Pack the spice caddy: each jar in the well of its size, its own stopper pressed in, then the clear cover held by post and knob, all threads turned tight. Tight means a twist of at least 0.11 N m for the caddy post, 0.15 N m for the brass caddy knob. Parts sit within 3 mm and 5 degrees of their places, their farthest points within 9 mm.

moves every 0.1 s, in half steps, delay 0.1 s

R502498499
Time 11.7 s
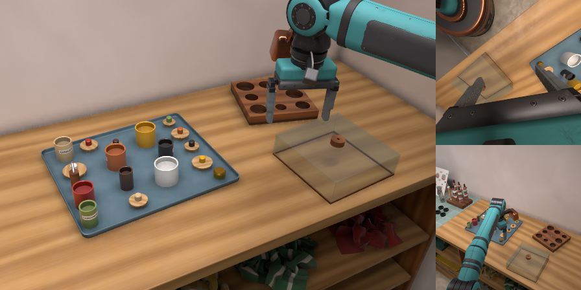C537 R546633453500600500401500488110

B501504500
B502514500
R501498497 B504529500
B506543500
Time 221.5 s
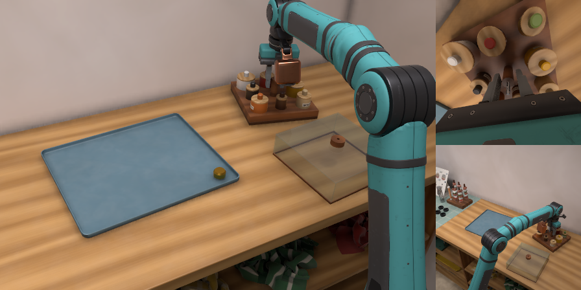C537 R551674562500600500600500505028

hold
R502498499500508500500
R501498497500546500500
R501498497500588500500
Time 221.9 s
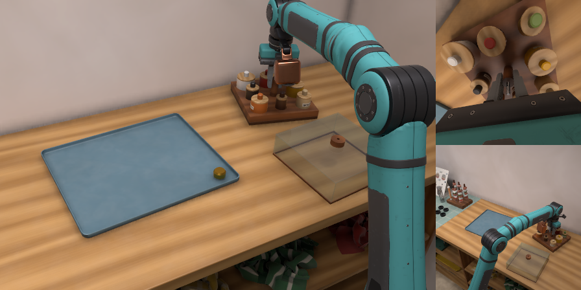C537 R551674562500600500600500503021

R501498497500622500500
R502496499500638500500
R502496499500642500500
R502496499500644500500
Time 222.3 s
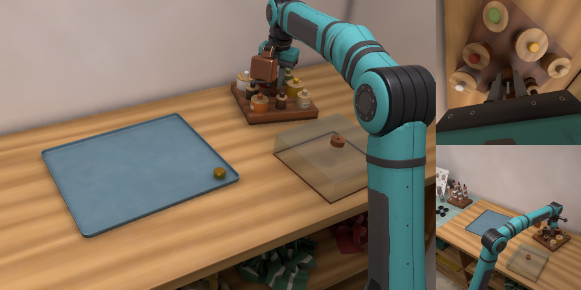C537 R551674562500600500582500442021

R502496499500642500500
R501496497500644500500
R501496497500644500500
R501496497500644500500
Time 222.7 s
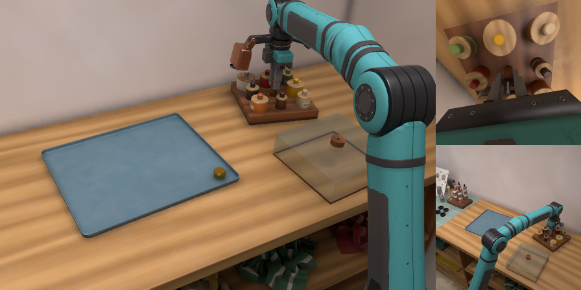C537 R551674562500600500505500400021

R501496497500642500500
R501496497500642500500
R503496496500644500500
R503496496500644500500
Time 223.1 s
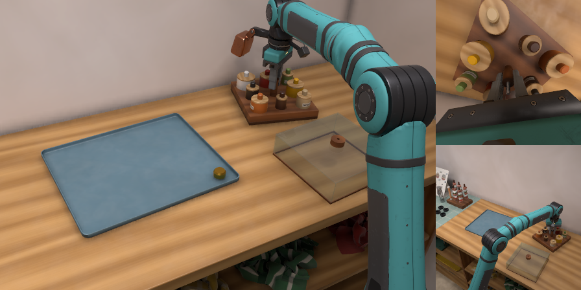C537 R551674562500600500440500420021

R503496496500644500500
R501496497500644500500
R501496497500644500500
R501496497500644500500
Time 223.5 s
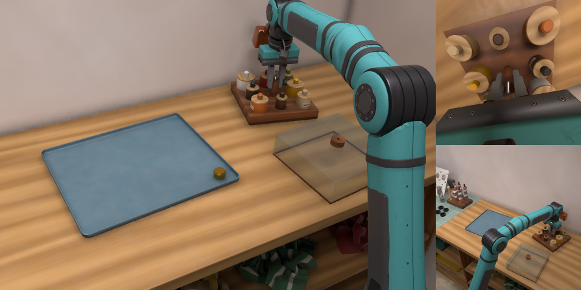C537 R551674562500600500401500487021

R501496497500644500500
R501496497500644500500
R501496497500644500500
R501496497500638500500
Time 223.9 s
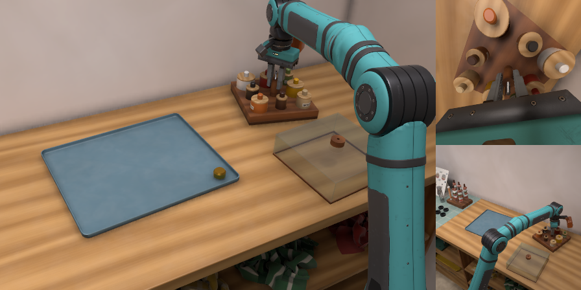C537 R551674562500600500421500562022

R501496497500600500500
R501496497500556500500
hold
hold
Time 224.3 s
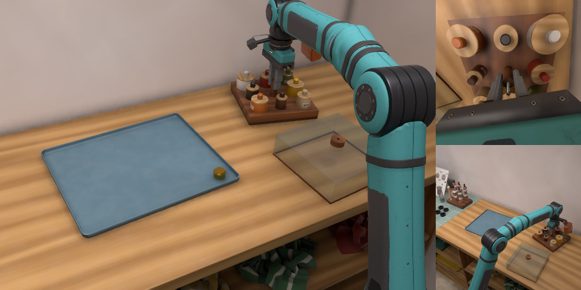C537 R551674562500600500463500593021

hold
R502498499500502500500
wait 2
R504498498500500500514
hold
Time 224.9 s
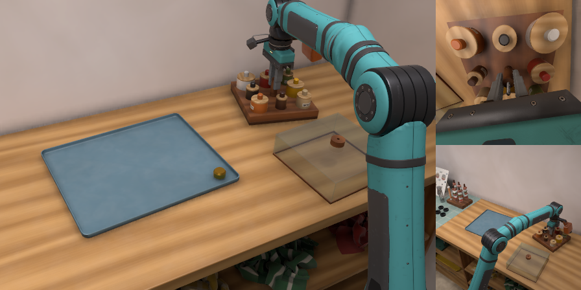C537 R551674562500600500464500593021

hold
R501496497
R499484498
R499460498
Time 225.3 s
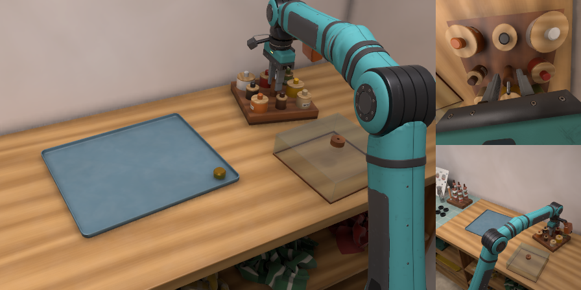C537 R551674562500600500464500593035

R499430498
R501402497
R506396486
R515410468500498500500
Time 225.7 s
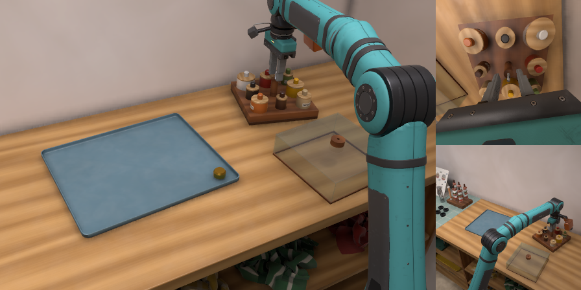C537 R551661562500600500464500593035

R529434436500490500517
R541456403500482500500
R552472376500474500500
R557484364500470500500
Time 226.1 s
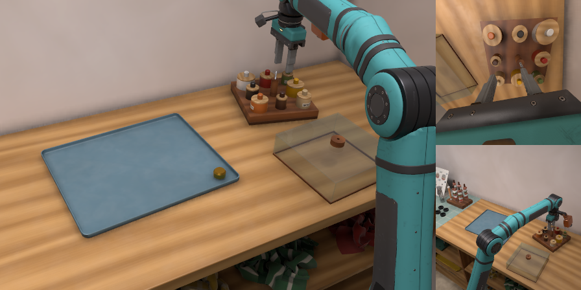C537 R555653552500600500459500591052

R559492359500468500500
R558496361500468500500
R559496359500468500500
R559496359500468500500
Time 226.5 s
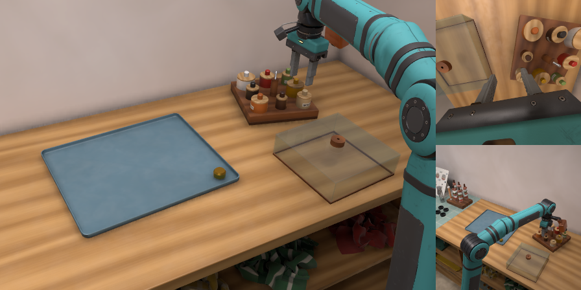C537 R565652530500600500444500583052

R559498359500468500500
R559498359500468500500
R558504361499468498500
R558512361499468498500
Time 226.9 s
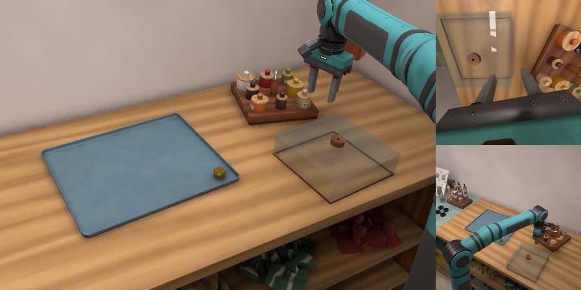C537 R574652508499600500430499571052

R551526378499472498500
R539540404500478500500
R527544437500486500500
R514538466
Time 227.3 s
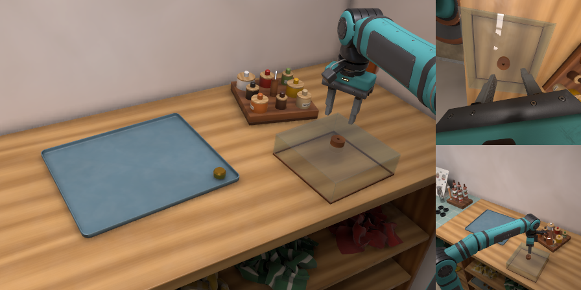C537 R582656489500600501420500560052

R505524484
hold
hold
hold
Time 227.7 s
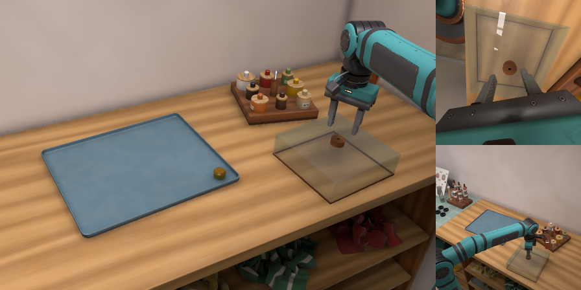C537 R583661487500600500419500558052

hold
R498526501
R497552504
R497568504
R498560501
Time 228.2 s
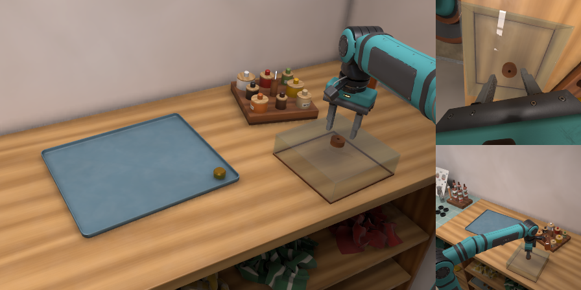C537 R583667487500600500419500558052

R499538498
hold
R499506498
R499500498500502500460
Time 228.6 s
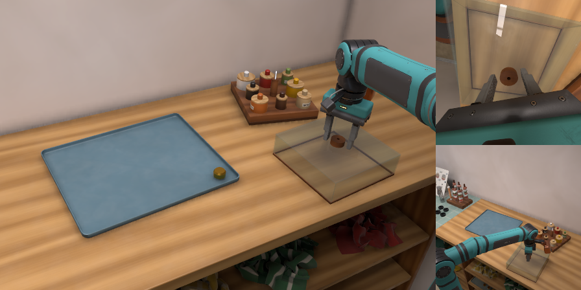C537 R583672487500600500419500558052

R499500498500502500460
R501498497500500500460
R502498499500500500467
R502494499
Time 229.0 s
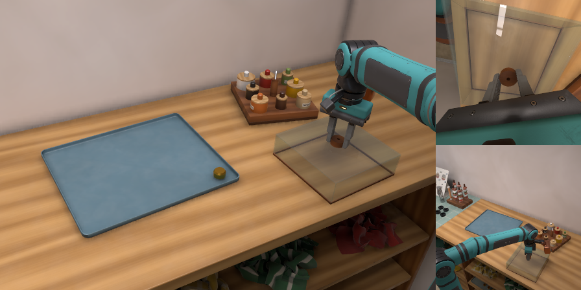C537 R583672487500600500419500559033

R500474500
R498446501
R496406506500504500500
R492376515500508500500
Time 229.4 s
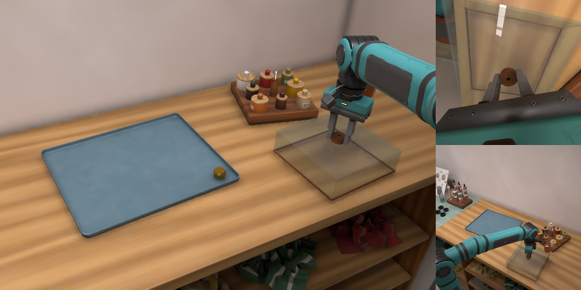C537 R582666488500600500419500559033

R486362534500512500500
R478366554500514500500
R467382577500514500500
R460404598500516500500
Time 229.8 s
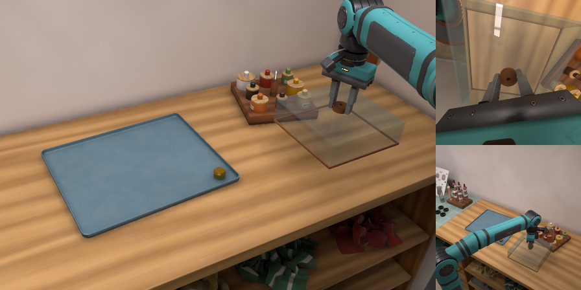C537 R580647493500600500423500564033

R451432616500516500500
R445458628500516500500
R443478631501514502500
R443488636501514502500
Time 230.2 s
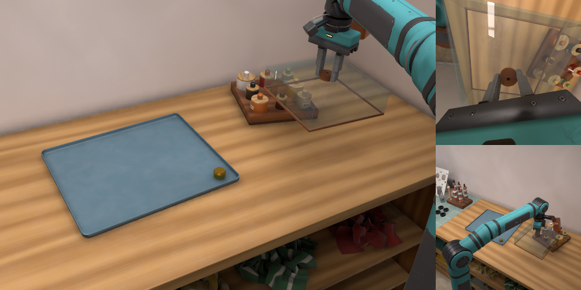C537 R572637512500600499429501571033

R443494636501514502500
R443496636502514499500
R443498636502514499500
R444498633502514499500
